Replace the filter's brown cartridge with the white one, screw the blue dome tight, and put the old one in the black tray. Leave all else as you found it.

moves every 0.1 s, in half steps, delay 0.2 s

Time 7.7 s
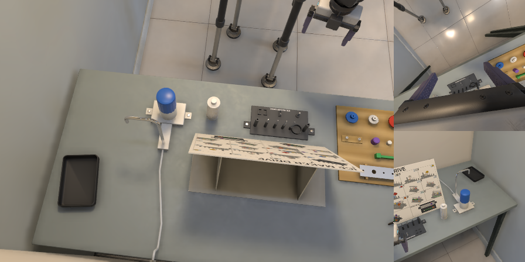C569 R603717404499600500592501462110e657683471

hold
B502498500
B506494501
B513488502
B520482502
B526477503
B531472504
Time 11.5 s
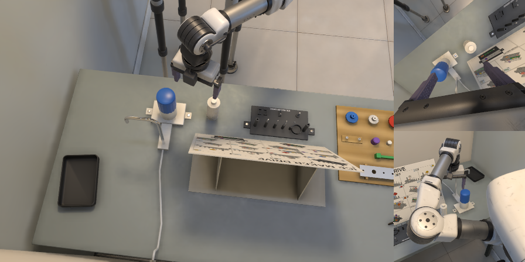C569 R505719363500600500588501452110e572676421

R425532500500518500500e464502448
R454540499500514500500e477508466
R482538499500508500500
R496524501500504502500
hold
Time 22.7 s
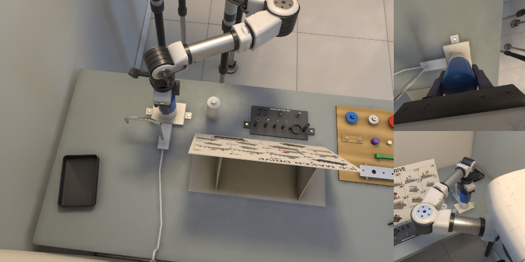C569 R485748365500600502498498600059e565693404

R500500498496390497500
R500500498496390497500
R500500498496390497500
R500500498497390495500
R500500498497390495500e494476499
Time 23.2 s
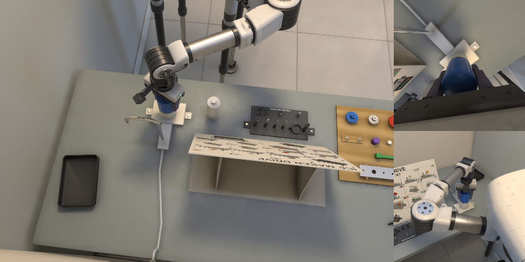C569 R484747365498600502414498550059e565688406

R500500498497390495500
R500500498497390495500
R500500498499390496500
R500500498499390496500
R500500498499394496500
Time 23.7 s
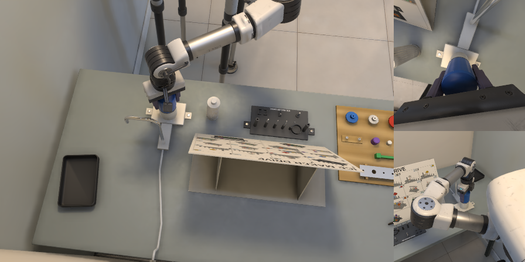C569 R484747365498600501412499452059e564682407

R500500498499412496500e490476498
R500500500501436496500
R500500500501466496500
hold
hold
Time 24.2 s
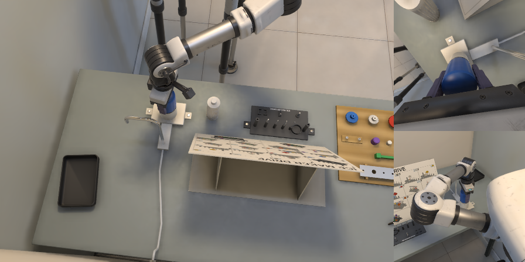C569 R484747365499600500472499404059e563676408

R500500500501500496511
hold
hold
hold
R502500500500504498500
R502500500500522498500
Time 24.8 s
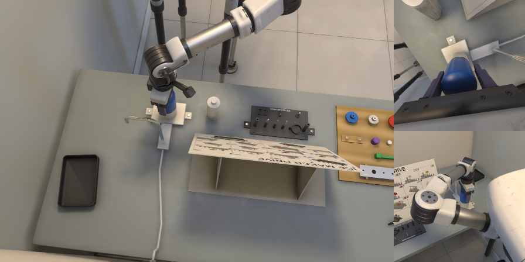C569 R484747365499600500474500403070e563675408

R500500500500546500500
R500500500500576500500
R500500500502598500500
R500500500502608498500
R500500500500608498500
